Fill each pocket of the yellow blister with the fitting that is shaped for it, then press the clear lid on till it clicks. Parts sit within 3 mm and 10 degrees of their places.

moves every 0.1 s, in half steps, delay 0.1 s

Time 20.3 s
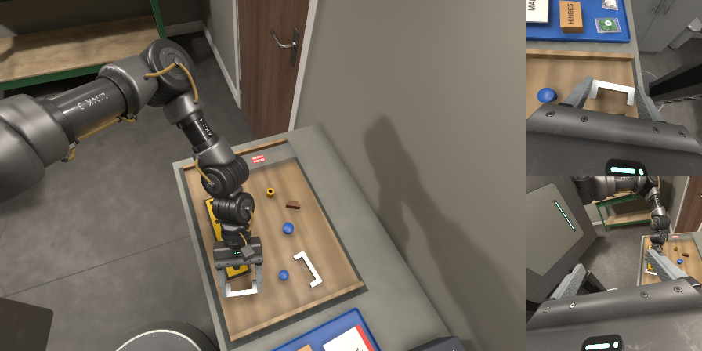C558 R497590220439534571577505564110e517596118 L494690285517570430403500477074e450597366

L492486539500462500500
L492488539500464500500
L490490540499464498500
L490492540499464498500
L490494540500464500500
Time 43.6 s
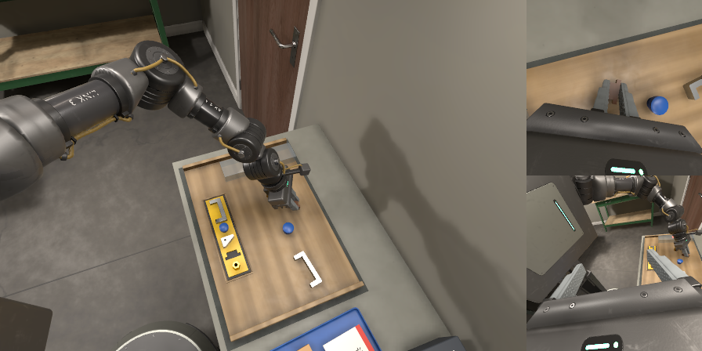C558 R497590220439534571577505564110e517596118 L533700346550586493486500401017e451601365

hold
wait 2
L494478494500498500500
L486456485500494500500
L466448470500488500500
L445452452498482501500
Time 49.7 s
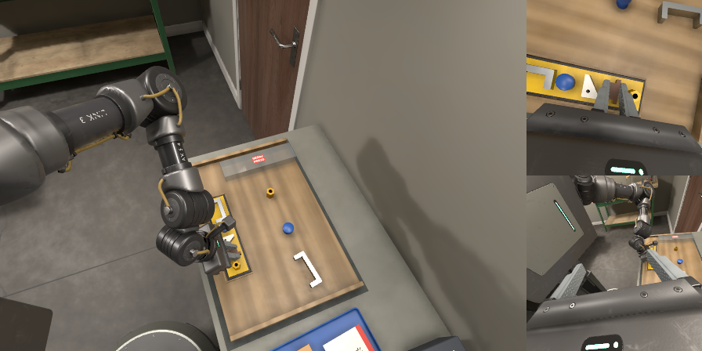C558 R497590220439534571577505564110e517596118 L489699308547586518535500406017e449612361

hold
hold
L500500500501500502510
L500500500501500502508
L500500500500500500500
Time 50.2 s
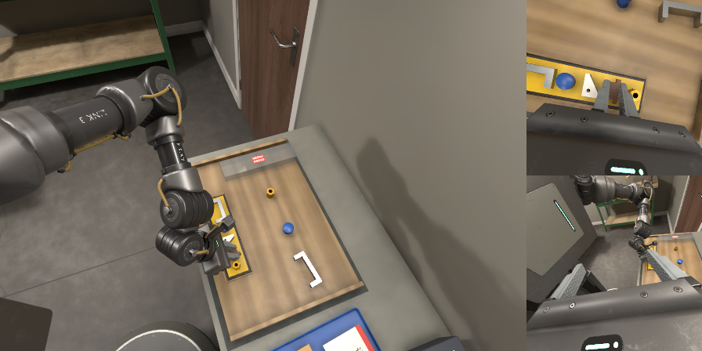C558 R497590220439534571577505564110e517596118 L489699308547587518535501406018e450612360

hold
hold
hold
hold
L499480498
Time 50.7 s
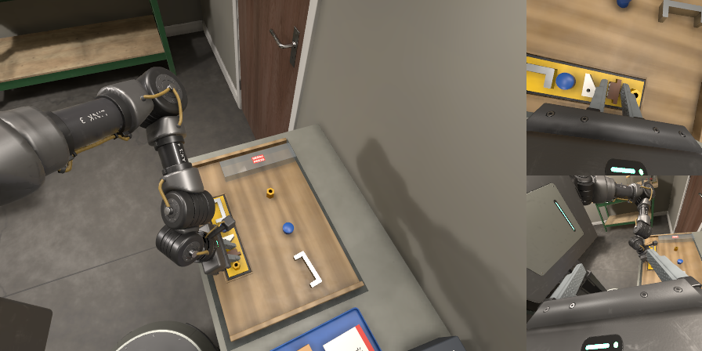C558 R497590220439534571577505564110e517596118 L489699308547587518535501406025e450612361

L501456502500500500512
L507438522
L509436547501500502523
L510452570499498503500
L511472586499498503516
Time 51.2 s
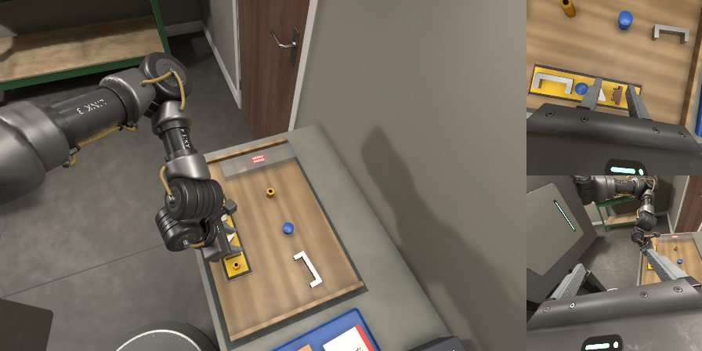C558 R498590219438533571577505564110e517596118 L491685317546587518535501406048e448602365

L513480597500500500500
L518484601501502497512
L520488601501502494500
L522492600503500491512
L520498601505500485500
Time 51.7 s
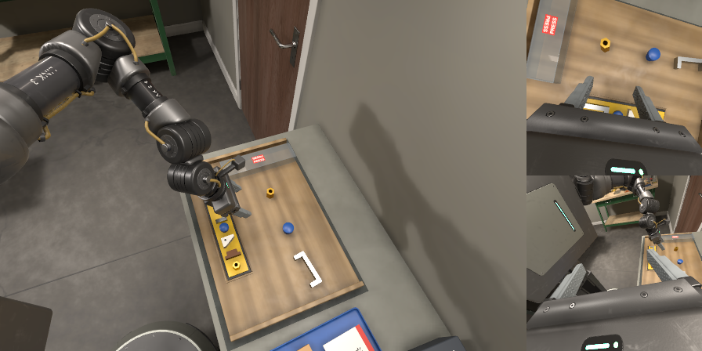C558 R498590220439534571577505564110e517596118 L496682346550585519535501406083e423591375

L520502604505500482500
L520508604506500480500
L520512604508500476500
L520516597510500475500
L518516591511500476500
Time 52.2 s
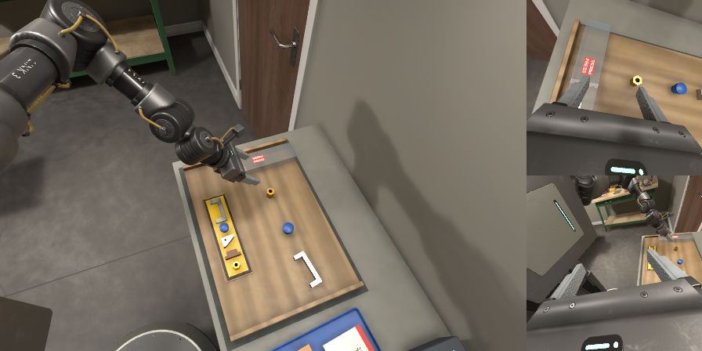C558 R497590220439534571577505564110e517596118 L501685373565572524535500406083e414588376

L514514570509500480500
L511512550506500484500
L506508527503500491500
hold
L500500500
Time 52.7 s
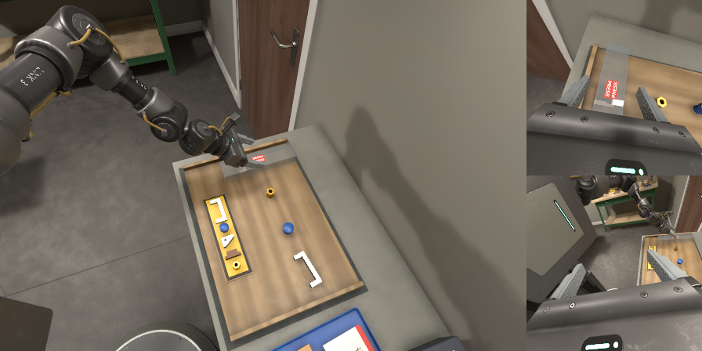C558 R497590220439534571577505564110e517596118 L503687383572564527535500406083e415592375

hold
L500502500500500500490
L504510502
L509522503
L514532503
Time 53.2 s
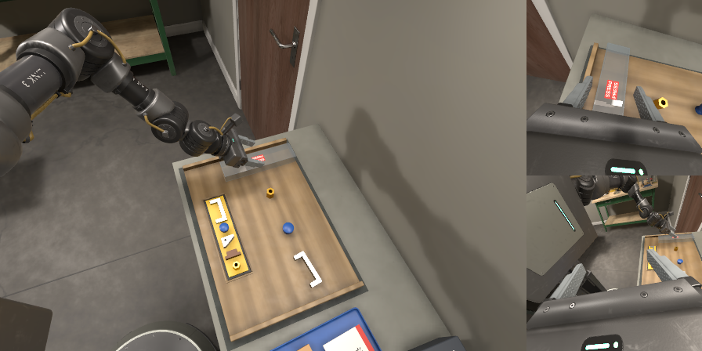C558 R497590220439534571577505564110e517596118 L504689383572564527535500406073e416594374

L514538503
L509536503
L503530501
L500518500
hold
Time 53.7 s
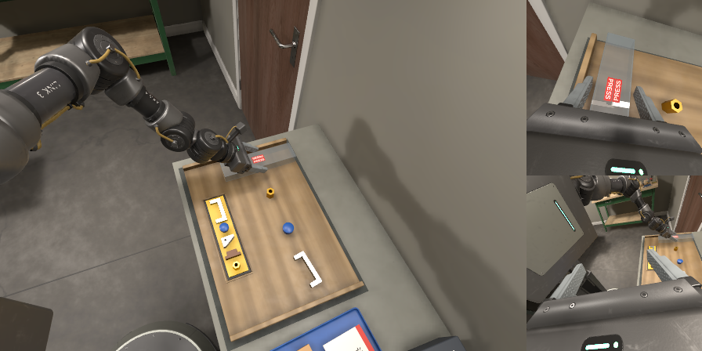C558 R497590220439534571577505564110e517596118 L506697384572564527535500406073e420600373

hold
L499500498500500500482
hold
hold
hold
hold
